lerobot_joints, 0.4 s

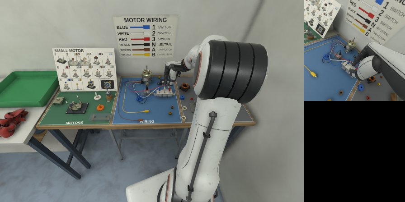R joints 32 14 106 35 44 -71, 625 -201 150, 3 18 -98, 100 -3 3, 5, tips 21 48 177, 22 85 178, 9 62 105, -14 57 94, -30 55 84. Torso joints 500. Base. Camera 16 128 717, 64 -24 -73, -35 -94 0
{"j1.pos": 32.1, "j2.pos": 14.2, "j3.pos": 106.3, "j4.pos": 34.7, "j5.pos": 44.1, "j6.pos": -70.5, "grip.pos": 4, "thumb_x.pos": 21.5, "thumb_y.pos": 47.5, "thumb_z.pos": 176.9, "index_x.pos": 22.5, "index_y.pos": 85.3, "index_z.pos": 177.9, "middle_x.pos": 9.2, "middle_y.pos": 62.1, "middle_z.pos": 105.1, "ring_x.pos": -13.8, "ring_y.pos": 57.2, "ring_z.pos": 94.0, "little_x.pos": -29.9, "little_y.pos": 55.4, "little_z.pos": 84.5, "t1.pos": 500.2, "forward.pos": 0.0, "left.pos": 0.0, "turn_left.pos": 0.0}

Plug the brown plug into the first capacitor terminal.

{"j1.pos": 19.5, "j2.pos": 2.8, "j3.pos": 118.0, "j4.pos": 10.8, "j5.pos": 27.1, "j6.pos": -37.5, "grip.pos": 3, "thumb_x.pos": 21.6, "thumb_y.pos": 48.0, "thumb_z.pos": 176.5, "index_x.pos": 22.5, "index_y.pos": 84.6, "index_z.pos": 177.9, "middle_x.pos": 8.8, "middle_y.pos": 61.8, "middle_z.pos": 104.5, "ring_x.pos": -13.9, "ring_y.pos": 57.4, "ring_z.pos": 94.1, "little_x.pos": -29.8, "little_y.pos": 55.8, "little_z.pos": 84.1, "t1.pos": 500.2, "forward.pos": 0.0, "left.pos": 0.1, "turn_left.pos": 0.0}
